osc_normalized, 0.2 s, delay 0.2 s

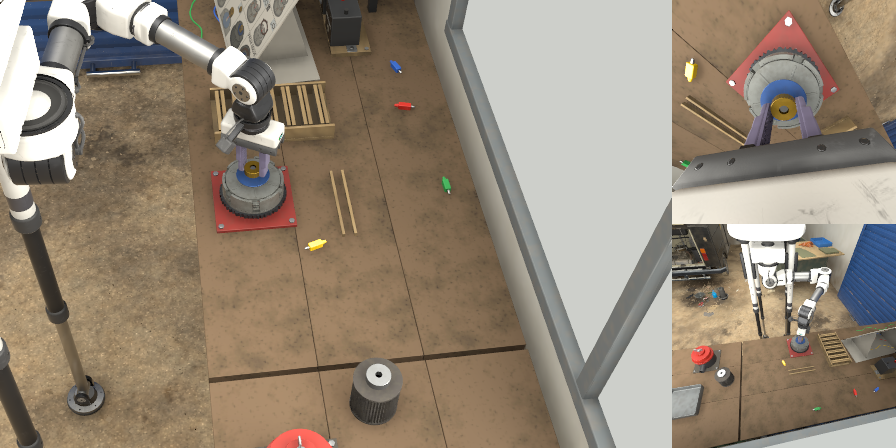R 570 200 900, 0 0 -100, -94 34 0, 33. Base. Camera 627 -1051 2274, 6 63 -78, 100 -2 6

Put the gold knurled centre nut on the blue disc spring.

[-0.001, 0.002, -0.001, 0.012, 0.001, -0.702, 0.62, 0.000, 0.000, 0.000]
